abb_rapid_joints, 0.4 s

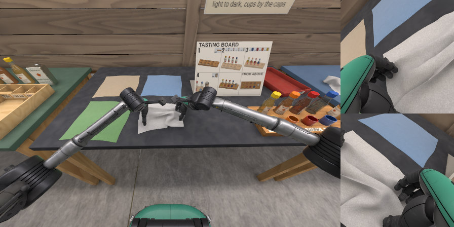R joints 68 41 -72 105 -138 60 -120, 548 -48 20, 0 21 -98, 98 18 3, 47, tips 16 18 127, 21 88 128, 3 73 129, -14 74 126, -32 82 111. L joints 45 32 -46 109 18 -89 51, 541 129 15, 0 5 -100, -100 -9 0, 83, tips 15 2 125, 21 -99 125, 5 -94 125, -13 -96 122, -27 -94 107. Torso joints 219. Base. Head 0 38. Camera 149 0 449, 68 0 -73, 0 -100 0
T_ROB_R: MoveAbsJ [67.6,41.1,-71.9,105.3,-138.4,60.2,-120.0], vmax, fine, tool0;
T_ROB_R: g_MoveTo 47.5;
T_ROB_R: Set_thumb [15.9,18.2,127.1];
T_ROB_R: Set_index [20.6,88.2,127.6];
T_ROB_R: Set_middle [3.1,73.1,128.9];
T_ROB_R: Set_ring [-14.1,73.6,125.6];
T_ROB_R: Set_little [-31.8,82.5,110.9];
T_ROB_L: MoveAbsJ [45.5,32.3,-45.6,108.8,18.1,-88.9,51.2], vmax, fine, tool0;
T_ROB_L: g_MoveTo 83.0;
T_ROB_L: Set_thumb [14.8,1.8,124.6];
T_ROB_L: Set_index [20.6,-98.6,125.2];
T_ROB_L: Set_middle [4.5,-93.9,125.5];
T_ROB_L: Set_ring [-12.9,-95.9,122.0];
T_ROB_L: Set_little [-27.4,-94.1,107.0];
Set_torso [219.5];
Set_base [0.0,0.0,0.0];
Set_head [0.0,38.1];

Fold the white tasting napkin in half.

T_ROB_R: MoveAbsJ [67.4,41.0,-72.1,104.8,-138.4,59.8,-120.2], vmax, fine, tool0;
T_ROB_R: g_MoveTo 96.0;
T_ROB_R: Set_thumb [15.5,-12.4,122.6];
T_ROB_R: Set_index [21.5,105.8,124.6];
T_ROB_R: Set_middle [5.5,119.1,120.1];
T_ROB_R: Set_ring [-12.2,109.2,120.9];
T_ROB_R: Set_little [-28.2,104.4,102.0];
T_ROB_L: MoveAbsJ [45.4,32.3,-45.7,108.7,17.9,-88.6,51.2], vmax, fine, tool0;
T_ROB_L: g_MoveTo 96.0;
T_ROB_L: Set_thumb [15.7,13.7,122.5];
T_ROB_L: Set_index [20.7,-107.9,123.6];
T_ROB_L: Set_middle [3.3,-112.7,124.0];
T_ROB_L: Set_ring [-12.8,-106.4,121.2];
T_ROB_L: Set_little [-28.4,-104.7,102.2];
Set_base [0.1,0.0,0.0];
